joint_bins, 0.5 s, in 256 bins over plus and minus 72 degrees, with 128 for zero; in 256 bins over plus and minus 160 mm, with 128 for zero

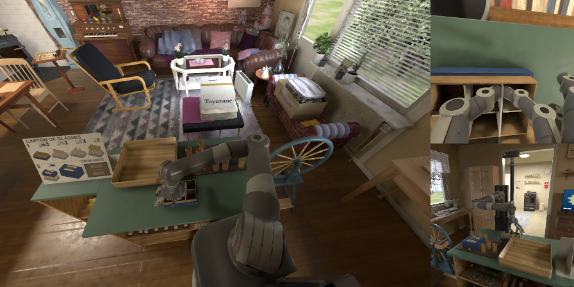R joints 34 97 80 129 103 -95 -136, 420 247 68, 3 13 -99, 16 98 14, 0, tips 0 -12 175, 30 99 175, 0 8 177, -30 95 176. Torso joints 866. Base. Camera 32 133 915, 63 -20 -75, -29 -96 0

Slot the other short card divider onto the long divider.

128 129 126 127 126 129 127 0 128 125 129 128 128 128 128 132 131 128 128 128 128 128 128 128
